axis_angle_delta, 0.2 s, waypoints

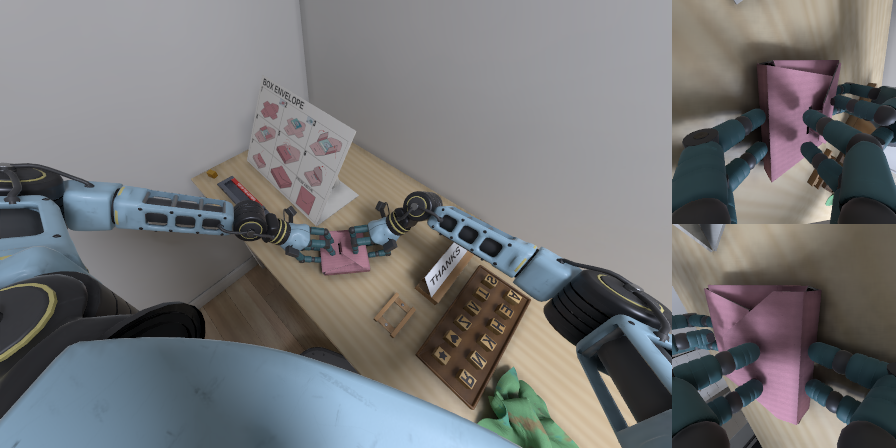R 433 58 17, -24 54 -81, 34 -73 -59, 37, tips 19 -26 111, 19 27 111, -19 26 111, -19 -27 111. L 391 147 36, 28 -62 -73, 30 -67 68, 33, tips 18 25 131, 19 -25 131, -19 -25 131, -19 25 131. Base. Camera 122 24 586, 54 18 -82, 31 -95 0

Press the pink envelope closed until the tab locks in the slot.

right position: 0.0 0.1 -0.4; rotation: -0.91 -0.42 0.00 3.6; gripper: 3.7; thumb: 0.0 0.0 0.0; index: 0.0 0.0 0.0; middle: 0.0 0.0 0.0; ring: 0.0 -0.1 0.1
left position: 0.0 0.0 0.0; gripper: 3.2; thumb: 0.0 0.0 0.0; index: 0.0 0.2 0.0; middle: 0.0 0.2 0.0; ring: 0.0 0.0 0.0
base: 0.0 0.0 0.0
